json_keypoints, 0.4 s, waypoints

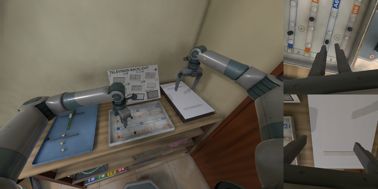R 660 -414 174, 0 0 -100, 0 -100 0, 128. L 485 52 77, 0 0 -100, -87 -49 0, 22. Base. Camera 140 -13 611, 75 -10 -66, -14 -99 0
{"right": {"points": [660.5, -414.5, 293.6, 660.3, -340.4, 173.6, 660.3, -488.4, 173.5]}, "left": {"points": [485.4, 52.1, 196.8, 467.0, 41.6, 76.8, 503.9, 62.3, 76.8]}, "base": [0.0, 0.0, 0.000]}

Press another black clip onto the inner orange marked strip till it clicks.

{"right": {"points": [660.5, -415.2, 293.4, 660.2, -341.0, 173.5, 660.2, -489.0, 173.3]}, "left": {"points": [566.1, 192.4, 196.9, 550.6, 177.1, 77.0, 580.5, 206.9, 76.8]}}
